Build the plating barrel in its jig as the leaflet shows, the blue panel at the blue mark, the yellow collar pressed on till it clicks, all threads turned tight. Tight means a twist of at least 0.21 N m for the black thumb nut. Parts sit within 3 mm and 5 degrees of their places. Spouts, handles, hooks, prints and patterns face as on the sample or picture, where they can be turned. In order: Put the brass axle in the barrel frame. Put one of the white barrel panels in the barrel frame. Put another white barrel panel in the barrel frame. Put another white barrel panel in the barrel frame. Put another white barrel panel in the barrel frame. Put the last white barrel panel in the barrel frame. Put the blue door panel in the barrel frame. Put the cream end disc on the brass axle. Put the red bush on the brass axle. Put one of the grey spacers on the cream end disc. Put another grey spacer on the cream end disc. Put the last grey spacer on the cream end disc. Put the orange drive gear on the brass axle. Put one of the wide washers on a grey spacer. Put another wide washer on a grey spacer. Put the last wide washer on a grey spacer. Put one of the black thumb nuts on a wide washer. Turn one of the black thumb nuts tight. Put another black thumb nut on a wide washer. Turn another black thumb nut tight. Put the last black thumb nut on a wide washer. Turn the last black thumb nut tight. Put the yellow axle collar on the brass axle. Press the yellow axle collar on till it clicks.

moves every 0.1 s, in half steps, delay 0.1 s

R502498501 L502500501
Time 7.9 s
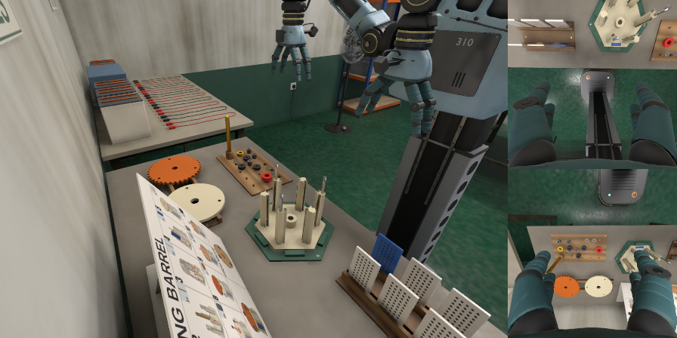C533 R525543459501600500551500414112t519434631i519566631m481566631r481434631e563480525 L570548380500600500449500586112t519566631i519434631m481434631r481566631e626510330

B504499500
B514496500
L501500498 B527492500
R495504497 B538489501
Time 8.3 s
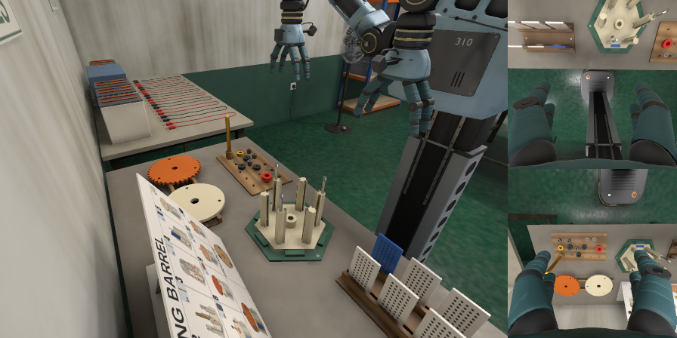C533 R522543458500600500551500414112t519434631i519566631m481566631r481434631e558480524 L566548379500600500449500586112t519566631i519434631m481434631r481566631e620511329

B544488501
B545488501
B541489500
B531491500
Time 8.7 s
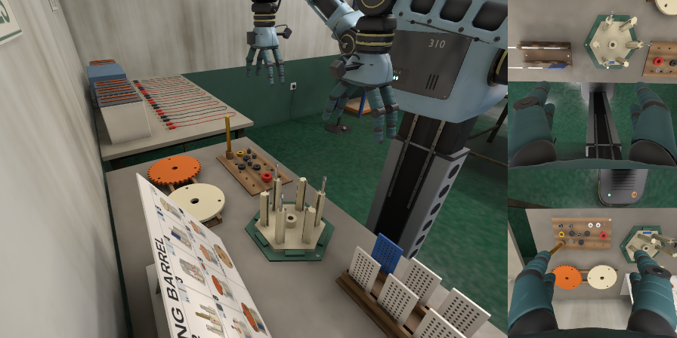C533 R501544452501600500551500414112t519434631i519566631m481566631r481434631e540480519 L545549373501600500449500586112t519566631i519434631m481434631r481566631e602511324

L514494504 B518495500
hold
hold
hold
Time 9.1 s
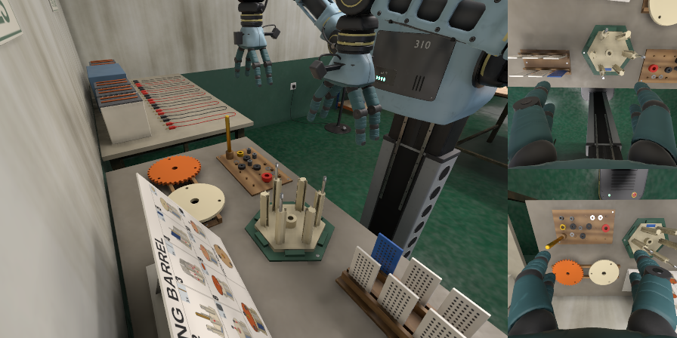C533 R498543452500600500551500414112t519434631i519566631m481566631r481434631e535480518 L543548372500600500449500586112t519566631i519434631m481434631r481566631e598510323

hold
hold
hold
hold
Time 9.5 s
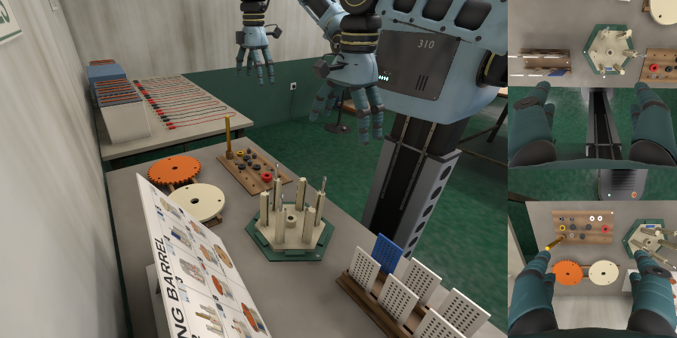C533 R497544451501600500551500414112t519434631i519566631m481566631r481434631e535480518 L542549372500600500449500586112t519566631i519434631m481434631r481566631e598510323

hold
hold
hold
hold
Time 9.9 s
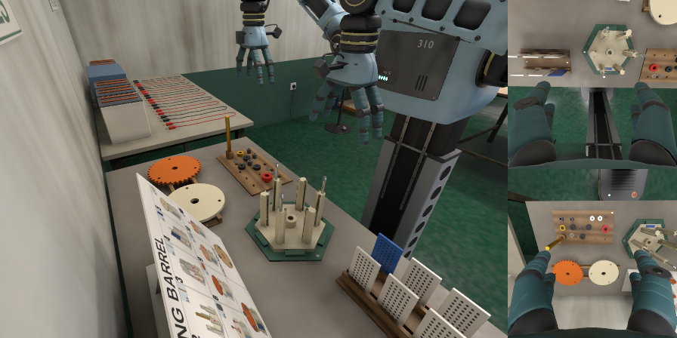C533 R498543451501600500551500414112t519434631i519566631m481566631r481434631e535480518 L542548372500600500449500586112t519566631i519434631m481434631r481566631e598510323

hold
R501498504
R494494515499504502500
R482490530497510503500
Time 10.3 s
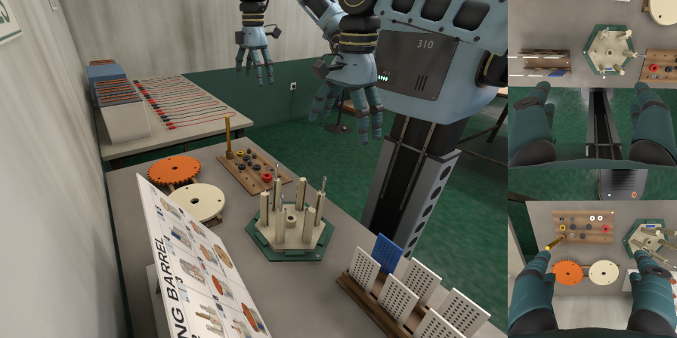C533 R497543452500600500550500413112t519434631i519566631m481566631r481434631e535480518 L542548372500600500449500586112t519566631i519434631m481434631r481566631e598510323

R469486550496516507500e519512532
R459486570494522509500e526518542
R452486589492528508500e533524550
R451490603490530508500e534538558
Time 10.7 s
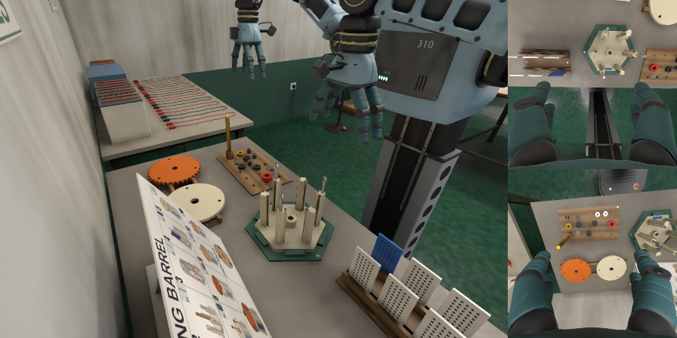C533 R489541464496600496539498408112t519434631i519566631m481566631r481434631e539484525 L542548372500600500449500586112t519566631i519434631m481434631r481566631e598510323

R453500612488532505500
R458514615487532503500e530566561
R462532608488530499500e522578557
R469548595486526496500e512588549
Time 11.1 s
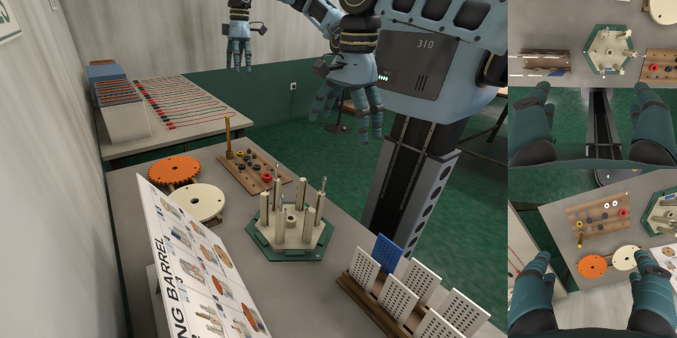C533 R483543480494599489524491403112t519434631i519566631m481566631r481434631e545494536 L542548372500600500449500586112t519566631i519434631m481434631r481566631e598511323

R475564574487518493500e499594537
R477574550490510491500e487598526
R480580522494502490500e469596508
R480578497498496491500e461590498
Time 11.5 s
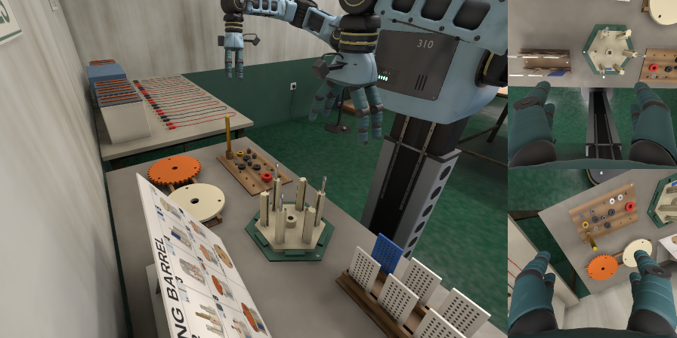C533 R478554491497598482515482403112t519434631i519566631m481566631r481434631e544509541 L542548372500600500449500586112t519566631i519434631m481434631r481566631e598510323

R479572478502490492500e450576485
R478560463508486494500e445560471
R478546457511484497500
R478534457515482500500e444534463
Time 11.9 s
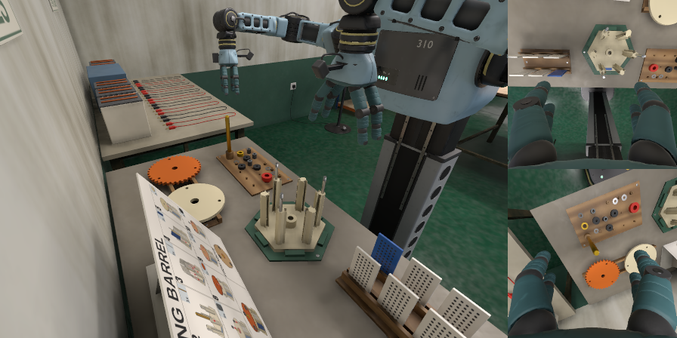C533 R474565486503599484521484404112t519434631i519566631m481566631r481434631e536520538 L542548372500600500449500586112t519566631i519434631m481434631r481566631e598511323

R477520461517482505500
R477510467517482505500
R480502472517486506500
R485498480515488506500
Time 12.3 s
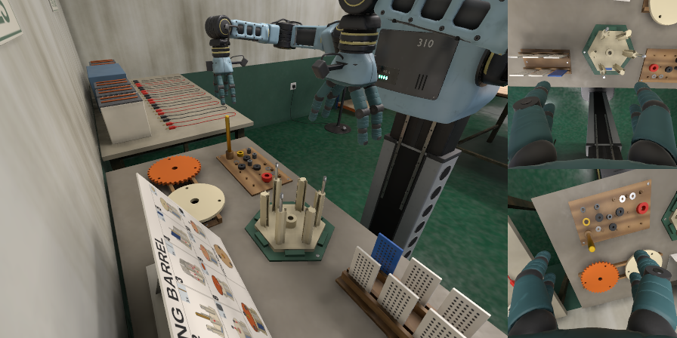C533 R470568481503600494531493405112t519434631i519566631m481566631r481434631e528525531 L542548372500600500449500586112t519566631i519434631m481434631r481566631e598510323

R487494486513492505500
R494494492509494504500
R497496495505498503500e495458497 Le499500502
hold
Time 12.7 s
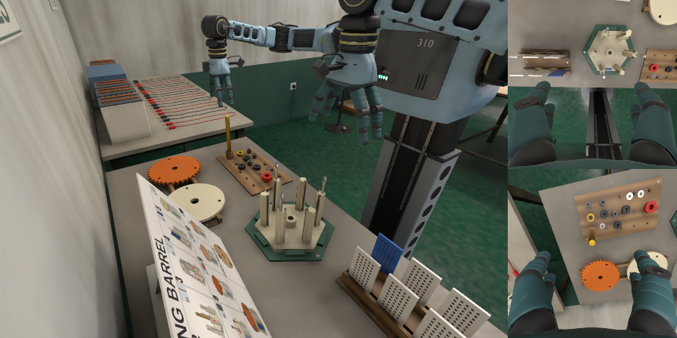C533 R468568479501600500535500406112t519434631i519566631m481566631r481434631e525526528 L542548372500600500449500586112t519566631i519434631m481434631r481566631e598510323

hold
hold
hold
hold
